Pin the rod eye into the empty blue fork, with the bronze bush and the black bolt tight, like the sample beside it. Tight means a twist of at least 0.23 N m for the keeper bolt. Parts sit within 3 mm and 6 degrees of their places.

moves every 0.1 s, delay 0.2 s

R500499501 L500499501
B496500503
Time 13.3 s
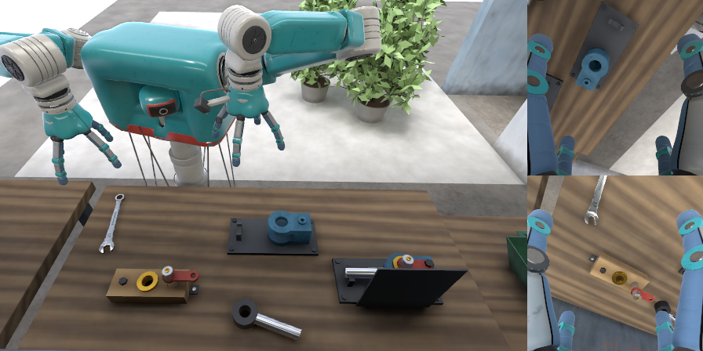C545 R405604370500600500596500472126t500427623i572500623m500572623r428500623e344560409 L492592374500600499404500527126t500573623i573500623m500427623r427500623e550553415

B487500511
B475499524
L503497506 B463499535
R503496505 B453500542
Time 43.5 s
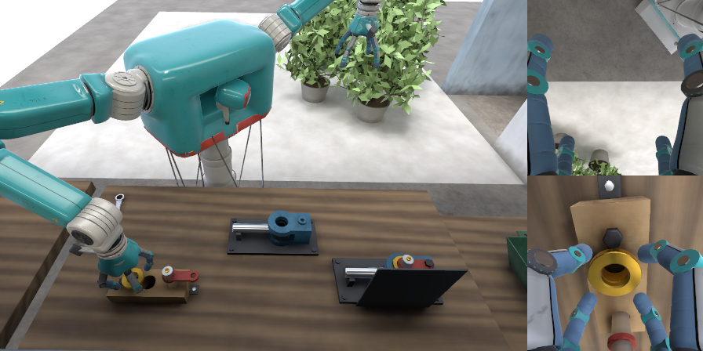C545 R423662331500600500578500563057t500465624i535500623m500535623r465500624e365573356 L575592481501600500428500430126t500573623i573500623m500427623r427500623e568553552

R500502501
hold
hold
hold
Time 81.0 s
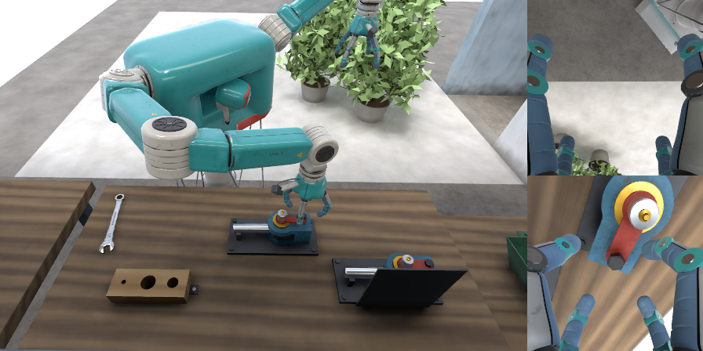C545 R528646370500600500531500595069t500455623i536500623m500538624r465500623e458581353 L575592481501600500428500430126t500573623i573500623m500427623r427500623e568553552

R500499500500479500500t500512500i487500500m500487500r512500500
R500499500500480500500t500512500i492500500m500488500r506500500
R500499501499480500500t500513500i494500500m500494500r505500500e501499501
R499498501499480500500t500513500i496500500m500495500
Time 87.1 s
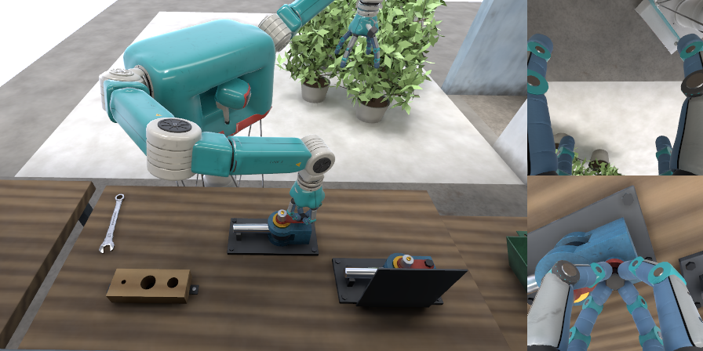C545 R528654370500600501517501402013t500487622i513500622m500513622r486500622e459581354 L575592481501600500428500430126t500573623i573500623m500427623r427500623e568553552

R500498501500554500500t500507497i489499494r510499495
R499498501500554500500i489499495r510499495e501493502
R500498501500550500500i489499494r510499495
R500498501500531500500i488499494r510499495
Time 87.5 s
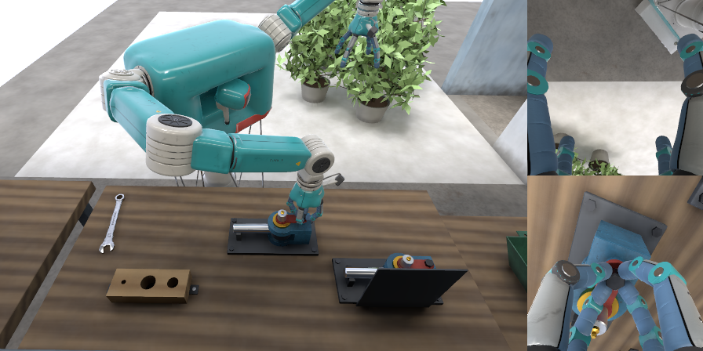C545 R528654370500600501441501419013t500487622i513500622m500513622r487500622e460579354 L575592481501600500428500430126t500573623i573500623m500427623r427500623e568553552

R499498500500511500500t500508496i487499494m500488494r511499495
Rt500509495i486499492m500486492r512499493
Rt500507496i488499494m500489494r510499495
Rt500505497i491499496m500491496r507499496
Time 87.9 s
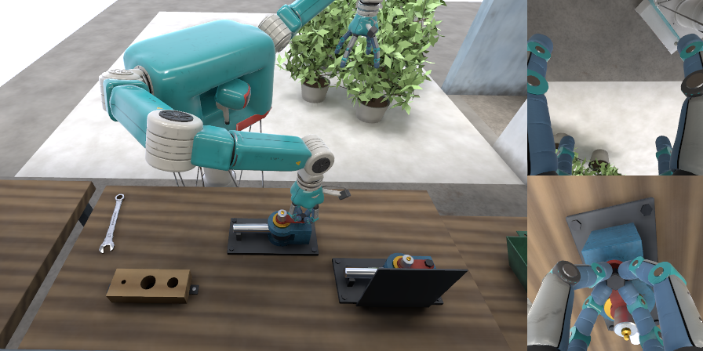C545 R528654370500600501415501447013t500487622i513500622m500513622r487500622e460578355 L575592481501600500428500430126t500573623i573500623m500427623r427500623e568553552

Rt500502499i497500499m500497499r502500499
Rt500499500i501500500m500501500r499500500
Rt500498500i502500500m500502500r498500500
R499498501500498500500t500497500i503500500m500503500r497500500
R500498501500493500500
R500498501500485500500r499500500
R499498501500468500500t500499500i502500500m500502500r499500500
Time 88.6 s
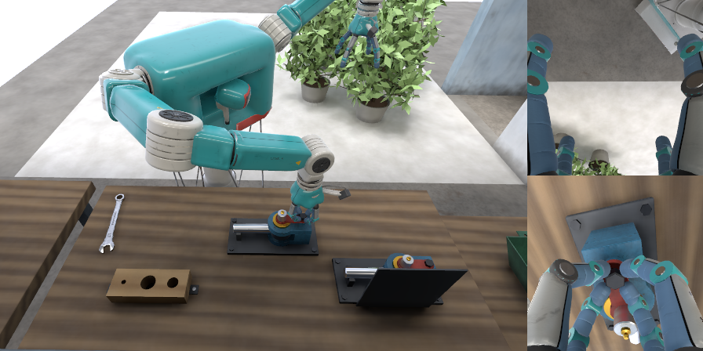C545 R528653370500600501417500445019t500484622i516500623m500516623r484500622e460578355 L575592481501600500428500430126t500573623i573500623m500427623r427500623e568553552

R499498500500451500500t500498500e499502499
R499499500500444500500r498500501
R500498501500443499500i501500500m500501500
R500499501500442499500
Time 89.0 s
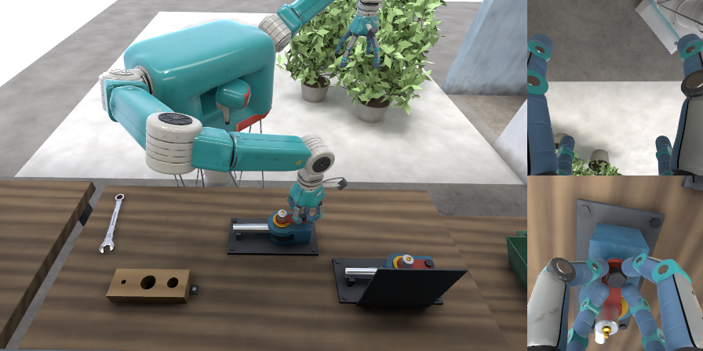C545 R528653370500600501449500414022t500482622i518500623m500518623r483500622e460579354 L575592481501600500428500430126t500573623i573500623m500427623r427500623e568553552

R499499500499442500500e499504499
R499498500499442500500
R500498500500441500500e501502500
R500499500500442500500
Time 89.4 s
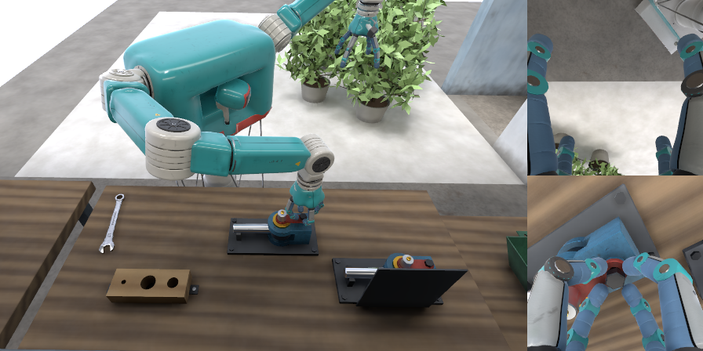C545 R528653370500600500533500406024t500481623i519500623m500519623r481500623e459582354 L575592481501600500428500430126t500573623i573500623m500427623r427500623e568553552

R500499501500442500500
R499499501500442500500
R499498500500442500500e501502500
R499498500500442500500
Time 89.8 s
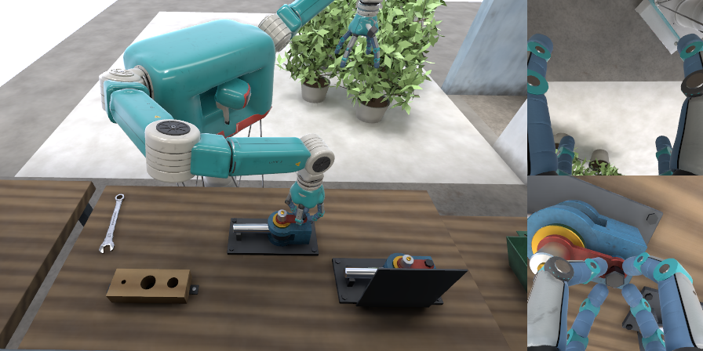C545 R528653370500600500594500465024t500481623i519500623m500519623r481500623e459584353 L575592481501600500428500430126t500573623i573500623m500427623r427500623e568553552

R500498501500442500500
R500499501500442500500
R499499501500441500500e500501499
R499498501499441499500
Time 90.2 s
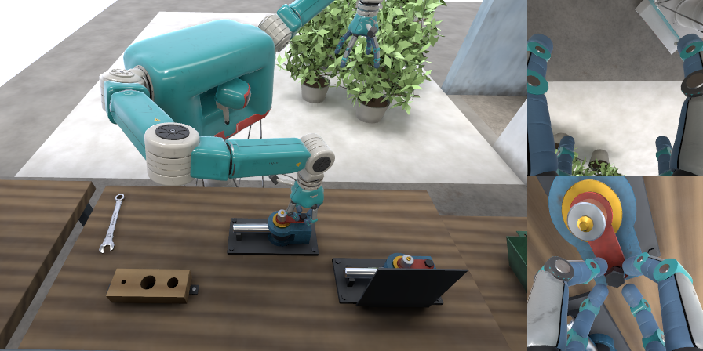C545 R528653370500600501587500550024t500481623i519500623m500519623r481500623e458585353 L575592481501600500428500430126t500573623i573500623m500427623r427500623e568553552

R500498500499442499500
R500499500500442500500
R499499501500443500500e501502500
R499498501500442500500
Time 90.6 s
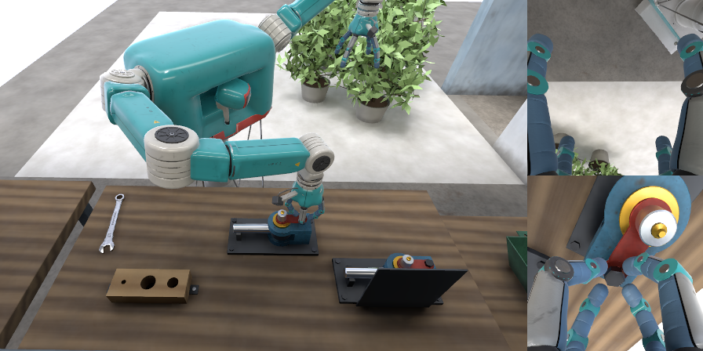C545 R528653370500600500516500599024t500481623i519500623m500519623r481500623e458586352 L575592481501600500428500430126t500573623i573500623m500427623r427500623e568553552

R499498500500442500500
R499499500500442500500e500500500
R500499500499442500500
R500498501499442499500
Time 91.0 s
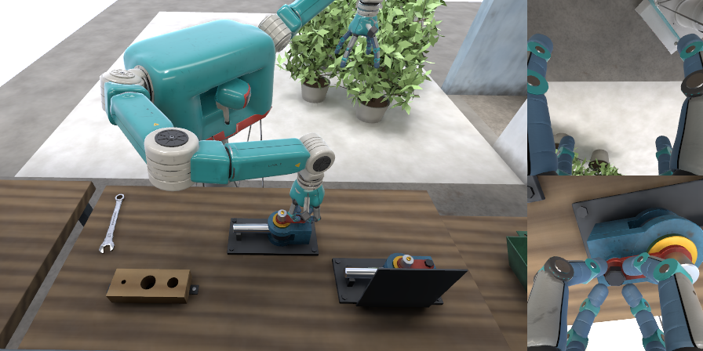C545 R528653370500600501435499576024t500481623i519500623m500519623r481500623e458588352 L575592481501600500428500430126t500573623i573500623m500427623r427500623e568553552

R499500501500446500500
R499499500500466500500
R500499501500488500500
hold
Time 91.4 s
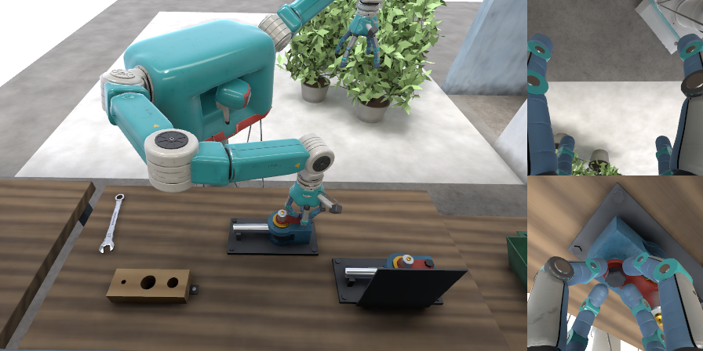C545 R528653370500600500400500501024t500481623i519500623m500519623r481500623e458589352 L575592481501600500428500430126t500573623i573500623m500427623r427500623e568553552

hold
R499499500500501500500t500503500i496500500m500497500r504500500
R499499500500502500500m500496500r505500500
R499499500500506500500t500504501i495500500m500496500r505500500
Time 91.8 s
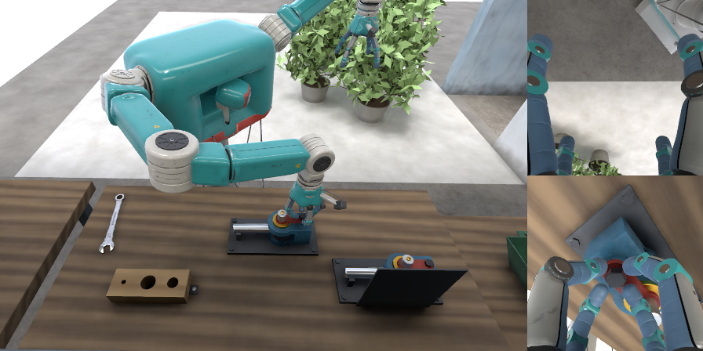C545 R528653370500600500400500490024t500481623i519500623m500519623r481500623e458589352 L575592481501600500428500430126t500573623i573500623m500427623r427500623e568553552

R499499500500512500500t500504501i495500500m500495500r505500500
R499499500500529500500t500504500r501500500e500497500
R499499500500545500500t500503498i495500497m500495497r506500497
R500499500500553500500t500507495i490500494m500489494r512500493
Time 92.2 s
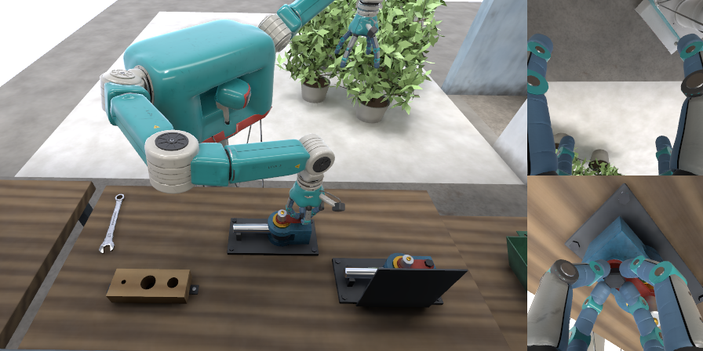C545 R528653370500600500400500500017t500485623i515500623m500515623r485500624e458589352 L575592481501600500428500430126t500573623i573500623m500427623r427500623e568553552

R500499500500554500500t500509494i486500492m500486492r516500491e499498500
R500498500500554500500t500510495i486500492m500486492r516500491
R499498500500554500500t500509495i486500492m500485492
R499498500500554500500i485500491m500484491r516500491e500497500
